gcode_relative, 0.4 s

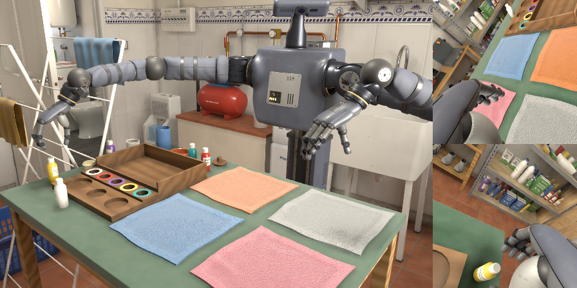R 708 -491 137, 0 0 -100, 97 -26 0, 52, tips 15 14 124, 21 80 125, 4 80 125, -12 81 122, -28 83 109. L 380 280 192, 0 0 -100, -77 64 0, 96, tips 15 12 123, 21 -106 124, 4 -106 125, -13 -107 122, -28 -104 102. Base. Camera 1237 634 507, -73 -61 -32, -64 77 -1

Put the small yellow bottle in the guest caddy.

T1 G91 G1 X9.1 Y-14.4 Z-12.2 A0.0 B0.1 C-0.4 S52.2
